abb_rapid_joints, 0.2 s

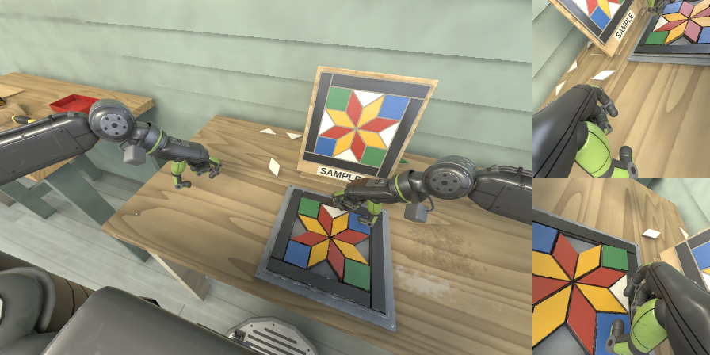R joints 99 46 -109 109 106 -40 -12, 431 -84 32, -11 4 -99, 38 93 0, 20, tips 16 23 106, 17 72 107, 6 43 72, -10 40 64, -21 39 58. L joints 91 91 -87 125 104 -58 -8, 362 296 92, -8 -8 -99, -75 66 1, 28, tips 16 -17 106, 16 -77 107, 7 -43 74, -10 -41 66, -21 -40 59. Torso joints 349. Base. Camera 96 27 477, 64 23 -73, 33 -94 0
T_ROB_R: MoveAbsJ [98.7,46.1,-109.3,108.8,105.7,-40.2,-11.9], vmax, fine, tool0;
T_ROB_R: g_MoveTo 20.4;
T_ROB_R: Set_thumb [16.0,22.6,105.9];
T_ROB_R: Set_index [16.7,72.4,106.7];
T_ROB_R: Set_middle [6.1,43.5,71.9];
T_ROB_R: Set_ring [-9.8,40.2,64.2];
T_ROB_R: Set_little [-21.3,39.2,58.0];
T_ROB_L: MoveAbsJ [90.6,91.3,-86.6,124.8,103.7,-57.7,-8.2], vmax, fine, tool0;
T_ROB_L: g_MoveTo 27.9;
T_ROB_L: Set_thumb [15.9,-17.2,106.5];
T_ROB_L: Set_index [16.0,-77.1,107.2];
T_ROB_L: Set_middle [6.5,-43.1,74.4];
T_ROB_L: Set_ring [-10.1,-40.5,65.7];
T_ROB_L: Set_little [-21.0,-39.5,59.4];
Set_torso [348.7];
Set_base [0.0,0.0,0.0];

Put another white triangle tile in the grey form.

T_ROB_R: MoveAbsJ [103.2,43.2,-115.0,114.0,87.3,-34.1,19.8], vmax, fine, tool0;
T_ROB_R: g_MoveTo 27.3;
T_ROB_R: Set_thumb [16.0,17.4,106.2];
T_ROB_R: Set_index [16.4,76.3,107.4];
T_ROB_R: Set_middle [6.1,43.3,74.1];
T_ROB_R: Set_ring [-9.8,40.0,66.4];
T_ROB_R: Set_little [-21.1,38.8,59.9];
T_ROB_L: MoveAbsJ [90.5,91.3,-86.7,124.9,103.7,-57.5,-8.3], vmax, fine, tool0;
T_ROB_L: g_MoveTo 28.4;
T_ROB_L: Set_thumb [15.8,-16.9,106.3];
T_ROB_L: Set_index [15.9,-77.1,107.2];
T_ROB_L: Set_middle [6.6,-43.1,73.7];
T_ROB_L: Set_ring [-10.1,-40.5,65.2];
T_ROB_L: Set_little [-20.6,-39.6,59.5];
Set_base [0.0,0.1,0.0];
